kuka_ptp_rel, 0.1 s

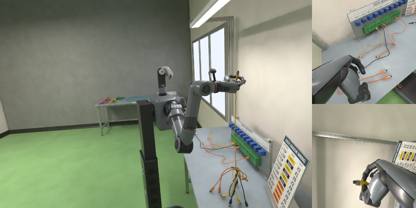R joints -11 55 87 124 95 -77 126, 323 -547 729, 77 52 36, 63 -59 -49, 1, tips 16 33 107, 25 55 109, 6 45 63, -14 43 56. L joints -18 62 17 117 83 -84 -2, 392 410 202, -40 -17 -90, -88 37 32, 12, tips 17 -26 107, 26 -66 109, 6 -44 75, -13 -41 67. Torso joints 811. Base. Camera -326 -1456 849, 21 95 -22, 97 -23 -9

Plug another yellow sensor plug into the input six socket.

R: PTP_REL {A1 0.01, A2 0.46, A3 0.04, A4 -0.27, A5 -0.01, A6 -0.01, A7 0.20}
R: GRIP(0.0)
L: GRIP(12.9)
